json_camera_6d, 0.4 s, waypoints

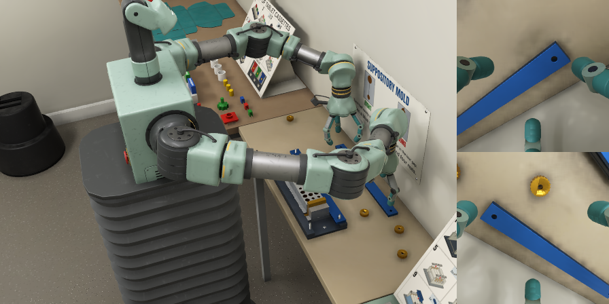R 419 100 1563, 4 73 68, -48 -58 65, 110, tips 0 -63 147, 54 31 147, -54 31 147. L 372 -53 1802, 11 86 50, -6 -50 86, 80, tips 0 48 147, 42 -24 147, -42 -24 147. Base. Camera 1164, -10 -79 -61
{"right": {"position": [0.419, 0.100, 1.563], "rotation": [-0.874, 0.357, -0.330, -0.484, -0.581, 0.654], "gripper": 0.110, "thumb": [0.000, -0.063, 0.147], "index": [0.054, 0.031, 0.147], "middle": [-0.054, 0.031, 0.147]}, "left": {"position": [0.372, -0.053, 1.802], "rotation": [-0.992, 0.124, 0.004, -0.059, -0.498, 0.865], "gripper": 0.080, "thumb": [0.000, 0.048, 0.147], "index": [0.042, -0.024, 0.147], "middle": [-0.042, -0.024, 0.147]}, "base": [0.000, 0.000, 0.000]}

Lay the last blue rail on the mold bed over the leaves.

{"right": {"position": [0.443, 0.107, 1.583], "rotation": [-0.853, 0.382, -0.356, -0.521, -0.580, 0.626], "gripper": 0.110, "thumb": [0.000, -0.063, 0.147], "index": [0.054, 0.032, 0.147], "middle": [-0.055, 0.031, 0.147]}, "left": {"position": [0.372, -0.052, 1.802], "rotation": [-0.992, 0.125, 0.003, -0.060, -0.499, 0.865], "gripper": 0.080, "thumb": [0.000, 0.048, 0.147], "index": [0.042, -0.024, 0.147], "middle": [-0.041, -0.024, 0.147]}, "base": [0.000, 0.000, 0.000]}
